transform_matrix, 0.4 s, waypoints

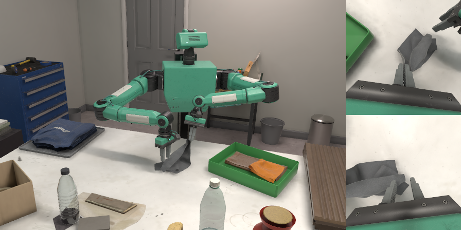R 565 -182 897, 1 2 -100, 73 -68 -1, 35. L 444 -31 944, 26 -22 -94, -29 -95 14, 3. Base. Camera 2039 -301 1687, -93 10 -35, 10 100 2
right matrix: 0.683 0.730 0.006 0.565 0.730 -0.683 0.020 -0.182 0.018 -0.009 -1.000 0.897; gripper: 0.035
left matrix: 0.920 -0.291 0.262 0.444 -0.236 -0.946 -0.223 -0.031 0.313 0.144 -0.939 0.944; gripper: 0.003
base: 0.000 0.000 0.000

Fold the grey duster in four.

right matrix: 0.684 0.730 -0.009 0.574 0.730 -0.684 0.000 -0.155 -0.006 -0.007 -1.000 0.886
left matrix: 0.895 -0.351 0.276 0.435 -0.287 -0.926 -0.246 -0.020 0.342 0.140 -0.929 0.940; gripper: 0.006
